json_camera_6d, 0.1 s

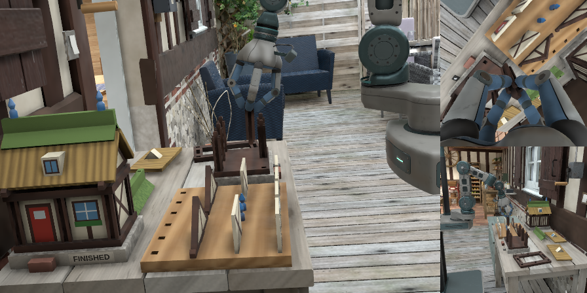R 74 -106 1281, -21 96 17, -98 -22 3, 17, tips 0 -17 156, 17 0 156, 0 18 156, -17 0 156. Base. Camera 460, -10 -96 -25
{"arm": {"position": [0.074, -0.106, 1.281], "rotation": [-0.063, 0.160, -0.985, -0.976, -0.217, 0.027], "gripper": 0.017, "thumb": [0.000, -0.017, 0.156], "index": [0.017, 0.000, 0.156], "middle": [0.000, 0.018, 0.156], "ring": [-0.017, 0.000, 0.156]}, "base": [0.000, 0.000, 0.000]}

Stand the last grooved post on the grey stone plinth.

{"arm": {"position": [0.097, -0.094, 1.319], "rotation": [-0.063, 0.168, -0.984, -0.979, -0.204, 0.028], "gripper": 0.001, "thumb": [0.000, -0.006, 0.150], "index": [0.001, -0.002, 0.148], "middle": [0.000, 0.002, 0.147], "ring": [-0.002, -0.002, 0.148]}, "base": [0.000, 0.000, 0.000]}
